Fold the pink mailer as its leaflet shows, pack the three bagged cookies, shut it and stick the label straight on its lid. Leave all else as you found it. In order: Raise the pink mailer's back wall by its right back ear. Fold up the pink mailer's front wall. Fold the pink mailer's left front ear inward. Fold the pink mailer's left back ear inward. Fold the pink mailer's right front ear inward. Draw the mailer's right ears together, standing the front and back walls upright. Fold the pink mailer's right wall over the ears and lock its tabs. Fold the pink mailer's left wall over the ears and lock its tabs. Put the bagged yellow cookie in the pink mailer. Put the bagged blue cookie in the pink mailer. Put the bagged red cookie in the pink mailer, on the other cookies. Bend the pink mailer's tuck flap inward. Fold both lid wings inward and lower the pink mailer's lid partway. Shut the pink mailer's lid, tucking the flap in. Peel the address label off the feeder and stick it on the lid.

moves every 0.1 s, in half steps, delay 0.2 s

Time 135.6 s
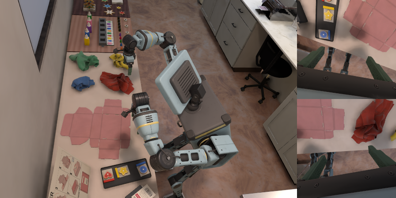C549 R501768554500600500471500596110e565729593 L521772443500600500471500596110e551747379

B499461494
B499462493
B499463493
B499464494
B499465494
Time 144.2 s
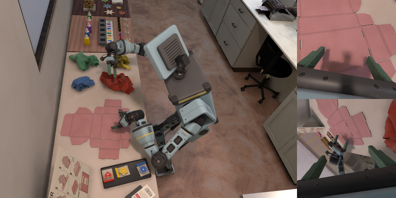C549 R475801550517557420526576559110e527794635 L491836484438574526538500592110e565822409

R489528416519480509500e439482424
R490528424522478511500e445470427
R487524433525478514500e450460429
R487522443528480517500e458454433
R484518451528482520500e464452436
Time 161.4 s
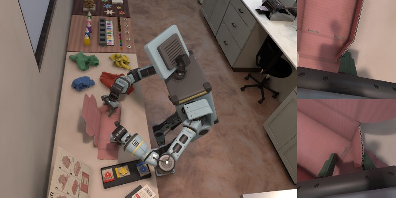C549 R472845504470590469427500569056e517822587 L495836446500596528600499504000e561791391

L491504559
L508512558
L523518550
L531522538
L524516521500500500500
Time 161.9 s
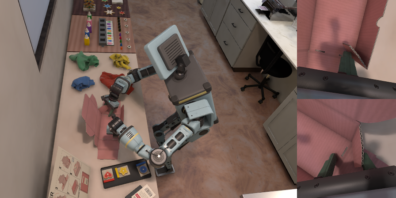C549 R472845504470590469427500569056e517822587 L495837460499596527600500505000e555792397

L507510507
L475504486
L444500464500500500525
L431492431
L435486405501500499540
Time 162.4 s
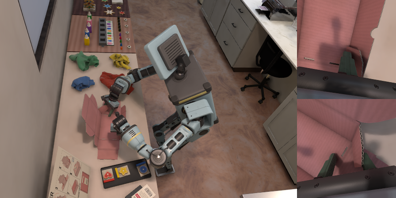C549 R472845504470590469427500569056e517822587 L493839461498596527600500505006e554793398

L438476410503500500530
L441468431504500501500
L439466446507500501500
L436470451507500501500
L429490469507500501500
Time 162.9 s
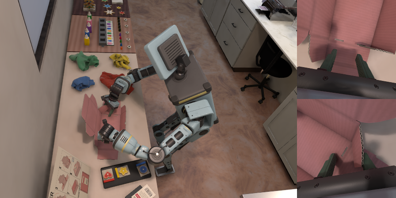C549 R472845504470590469427500569056e517822587 L478833442499595530600500504051e550788401

L429512490507500501500
L455546511506500500500e469504547
L493568523504498501494e501526508
L532550521500498500500
L559512515496500502500
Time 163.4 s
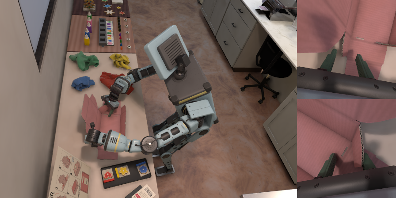C549 R472845504470590469427500569056e517822587 L464836439499593537600499504049e542787411

L570494514494500500493
L560496523
L540496536499500499500
L521498548493502499500
L506498556487502497500
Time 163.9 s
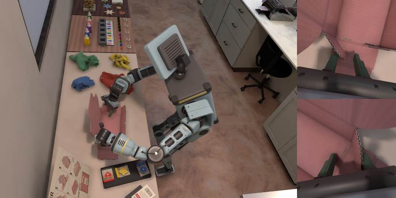C549 R472845504471590469427500568056e517822587 L479838444498594534600501505038e553791399

L487500560490500496500
L471504557
L459508546
L452510533
L463510518
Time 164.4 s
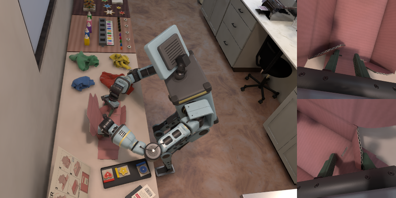C549 R472845504471590469427500568056e517822587 L478838459499596527600500505038e545791408

L481508507499500501519
L516514503489500501500e505496491
L544526504480500498500e514498478
L540528500486500498500
L514526499494500498500
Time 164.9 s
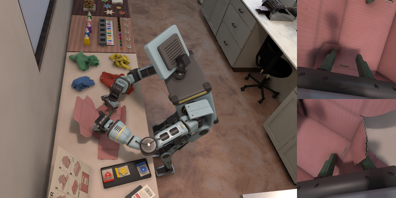C549 R472845504471590469427500568056e517822587 L476840463499598522600500505057e543790411

L499526499499500499500
L497530500
L497528497
hold
hold
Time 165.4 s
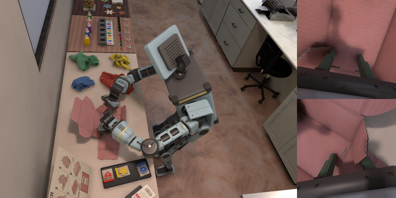C549 R472845504470590469427500568056e517822587 L480844463499598517600500505057e544792410

hold
R497512497
R494490498505490494500
R503476508510454495500
R514468523513416498500
R523472534511396496500
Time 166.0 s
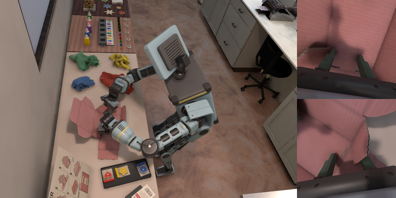C549 R473842504477592469418499557057e515819587 L480844463499598517600500505057e544792410

R524476527507402495500
R518482492508438497500
R509494457514476499500
R496504438
R481512437
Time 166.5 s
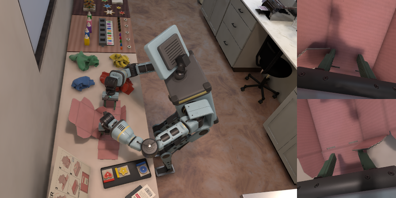C549 R478836505501596471400500495057e509810586 L480844463499599517600500505057e544792410

R466520448
R461522460
R470518476
R487510491500500500500
R521504513
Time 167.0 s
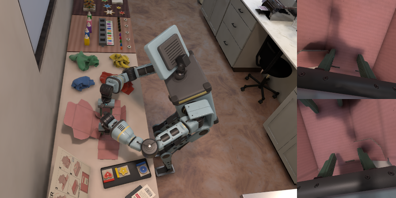C549 R471840494501596472400500495056e507807574 L480844463499599517600500505057e544792410

R549500535
R549496568
R538488590500500500494
R539480585
R547476568e511496572
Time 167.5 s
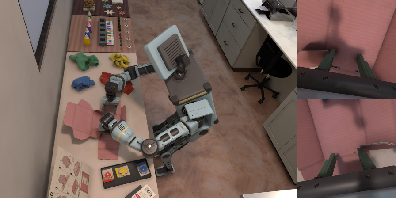C549 R482838506500596472400499495050e511812588 L480844463499599517600500505057e544792410

R550474555e504478568
R553478549e505478561
R563492532e511494542
R566510510
R540540488501500499500
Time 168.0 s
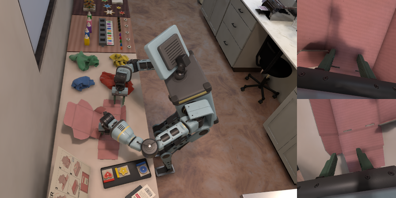C549 R497832520500596472400499495051e514810605 L480844463499599517600500505057e544792410

R498558475
R440534471
R398496474500500497494
R407478469
R447482461500500500480
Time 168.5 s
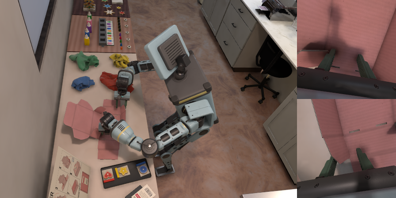C549 R491839515501596473400500495050e513811600 L480844463499599517600500505057e544792410

R483486450 L499528499
R507494444499500501469
R533506441
R552516444
R553524456
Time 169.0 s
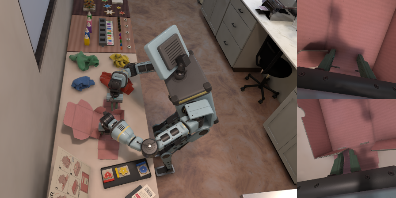C549 R490836501501596472400500495000e509809587 L479844463499599517600500505057e544792410

R542526468
R524520482
R507512493 L499524499500502500484
R469502508 L499510499500500500500
R438498525 L494492498503500500469
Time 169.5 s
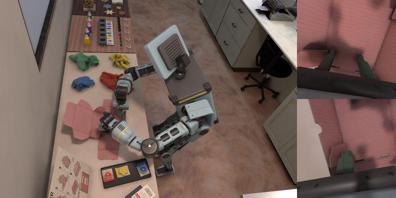C549 R498841495501596472400499495000e511813582 L479844463499599517600500505051e544792410

R430490558 L484476485513500501500
R447482581 L478464467521500503474
R467470562503500500500 L498470436516500503500
R482464527504500498540 L516478418
R488460508504500496540 L520474435
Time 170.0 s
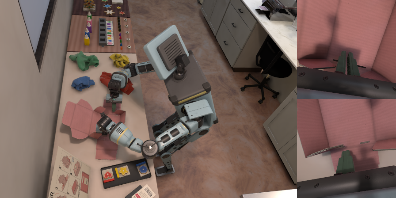C549 R484837509501596473400500495000e510809592 L477839456498596527600500505000e546791406

R489458506504500496540 L515466471500494497500
R488458508505500497540e480460496 L511460494494460489500
R490460505505500497540e479450500 L511462496488422481500e498472493
R491464495504500496540e481450494 L511462494485406481500e497470495
R491470484503500497540e484454485 L511462494485402484540e496474499
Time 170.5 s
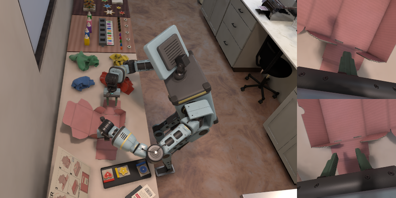C549 R481825511505597477400504495061e505800591 L480829447498597522594494534000e550786400

R491486471503500497531e485468471 L509470505488400487540e490480505
R492498464504500496500 L507476519488400489539
R497504470 L503488530487400491500
L498498536487400497500
L498504530490424499500
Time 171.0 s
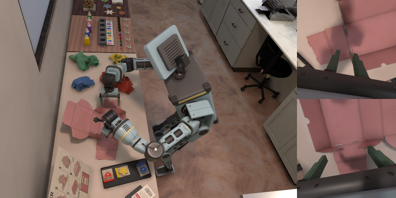C549 R479822504508598480400507495106e502792584 L483822450495600504520497598044e547781402

L498504514496464499500
L499502501500492500500
hold
hold
hold
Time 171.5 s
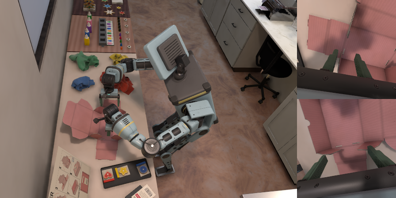C549 R479822504508598479400507495106e502792584 L482822453495600500495500600044e544781406

hold
R501498501 L503500500
hold
L501500501
hold
hold
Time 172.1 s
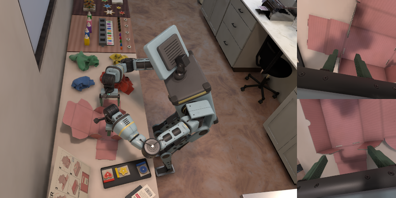C549 R479821505508598479400507495106e502792584 L483822453495600500495500600044e545782405

R483512498500504494504 L500500500
R467522498501506490500
R476522497501504493500
R494514498500502497500
R513508501
R524504503
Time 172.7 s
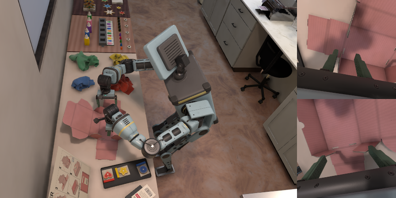C549 R475825504512597479401512498110e502793582 L483822453495600500495500600044e545782405

R527506503
R526508501501500501500
R518514500501500511500
R510520501500500521489
R503520500500500516500
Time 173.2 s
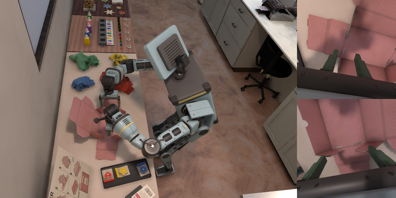C549 R480826504507598479400507499110e503795585 L483822453495600500495500600044e545782405

R499518501500500506469
R500518500
R500516500501500499473
R500518500
R500518500500500500475 L499502499500500500503
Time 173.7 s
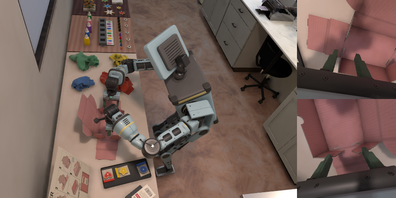C549 R480829504500598479400500499064e503797586 L483822453495600500495500600044e545782405

R500520500 L491506495500504500500
R500518500501500499484 L484518491500506500500
R500516500 L487544494
R500510500500500500494 L496568499500502497494e502522504
R497508500 L501578501501500490500
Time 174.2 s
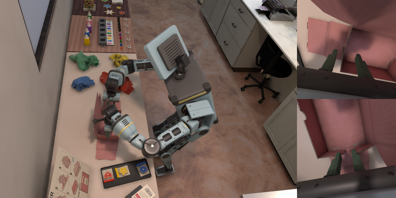C549 R480831504500598479400500499021e504798586 L481829452495600500498500600047e544784406

L501570501500500484500
R497506500 L503546500501500487500
hold
hold
hold
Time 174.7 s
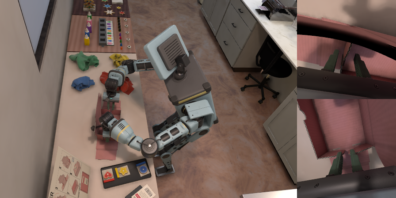C549 R480832504500598479400500499021e504798586 L481841452504600500498500600041e543789409

hold
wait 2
R496506502 L499508501499500492495
R494508500 L499514501500500484483
R494508500 L501516501502500480500
L503516500502500480483
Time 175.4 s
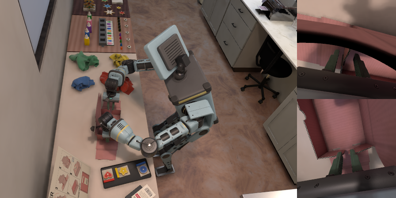C549 R480832504500598479400500499020e504798586 L481842452509600500498500600024e542789412

L503518500501500487500
L500522500500500494490
L500520500
hold
L500522500
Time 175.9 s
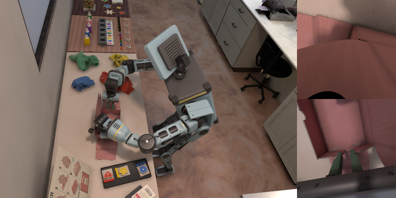C549 R479832504499598479400499499021e504798586 L482844452519598501498500600003e540789416

R499502499501502499500
R504478501503512497500
R510452506505526494479
R506456532506548490500e494478516
R501482559511566488500e497472546
R493500577511576488500e502478558
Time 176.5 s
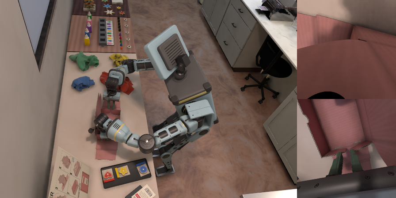C549 R481825507500598482402503519000e503795587 L482844452518598501498500600003e540789416

R490510574511578488500e505476561
R491524570511578491500e508486555
R491534564511576494500e513504546
R491544564511576494500e517518541
R491546564511576494500e518518540
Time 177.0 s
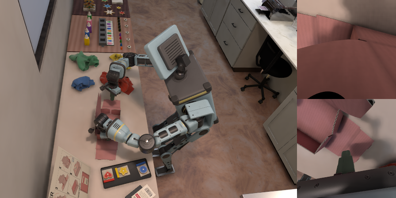C549 R480828527499600492439506579000e505791602 L482844452518598500498500600003e540790416

R492546563510568495500
R492544557508556499500
R492546536504532501500
R495546512
R496538499
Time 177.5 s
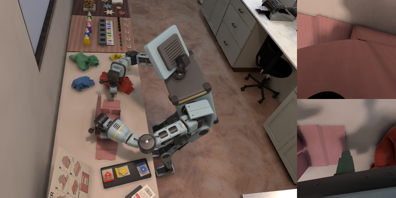C549 R480840542500600500489500599000e511796612 L482844452518598500498500600003e540790416

R498526496501500499500
R499516499
R497512500
R497508500
hold
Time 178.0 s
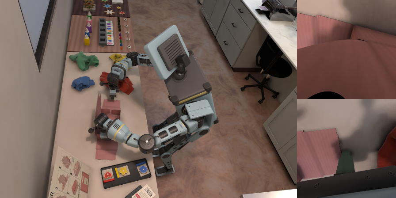C549 R480846542500600500490500599000e511799612 L482844452518598500498500600003e540790416

R497506500500500500500
hold
R497500495499500501500
R494468473495502506500
R491436447487506512500
R486448413478510518500
R482482388473512524500e485510447
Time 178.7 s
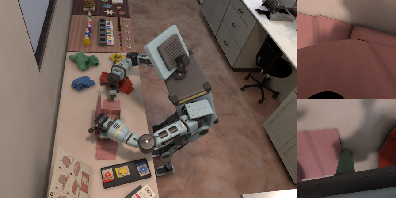C549 R479840536495600495492504600000e510797609 L482844452518598500498500600003e540790416

R481500374472512526500e489520440
R483502378472512526500e492522437
R490504403481508518500
R497502431491504513500
R490502445497502513500
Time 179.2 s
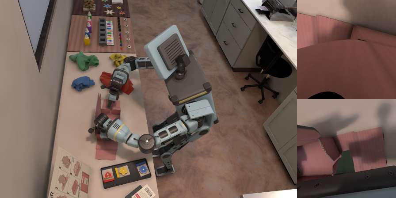C549 R475837509474594476498524597000e507802594 L482844452518598500498500600003e540789416

R480504453499502513500
R474504463499504510500
R473504473501504508500
R479502487500502506500
hold
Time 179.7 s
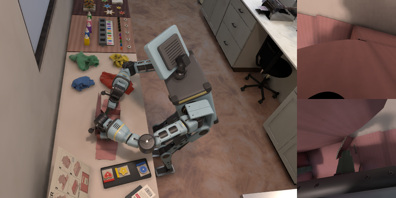C549 R471837496463590476499526597000e505802583 L482844452518598500498500600003e540789416

R508502509498498496500
R523502526499498492500
R525502544501496487500
R521502558503494484500e503492554
R514498584513492479500
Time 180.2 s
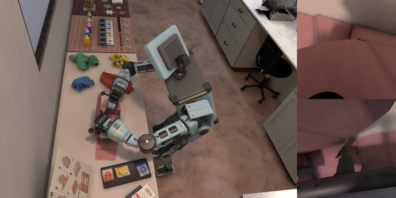C549 R474837500467591475498526597000e506803588 L482844452518598500498500600003e540789416

R509496607521492476500
R507496619525490474500
R507498619527488476500
R507510613525488474500
R505524600524490476500e513484546
